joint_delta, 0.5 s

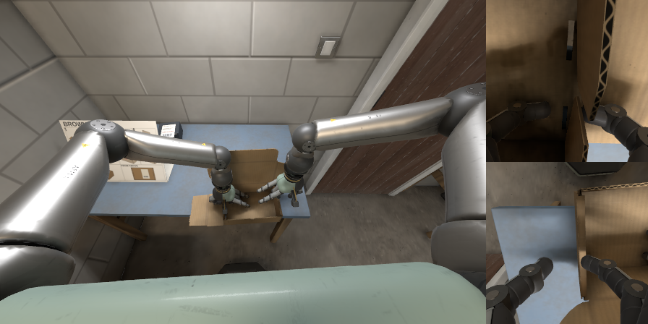R joints 98 39 -118 122 -68 -7 80, 414 -188 107, 0 -2 -100, 0 100 -2, 29, tips 0 -24 145, 23 100 132, 0 23 147, -23 101 130. L joints 82 15 -115 97 -65 -11 81, 441 60 3, 0 3 -100, 0 100 3, 28, tips 0 23 130, 23 -103 128, 0 -23 130, -23 -103 129. Torso joints 787. Base. Head -3 52. Camera 128 -5 707, 61 -3 -79, -5 -100 0

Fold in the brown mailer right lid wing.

R501497502498499503501502t500497501i500501499m500503501r500500500 L491488491483497500498495t500498500i500502502m500503504r500495494 T499 B500500500 E499499
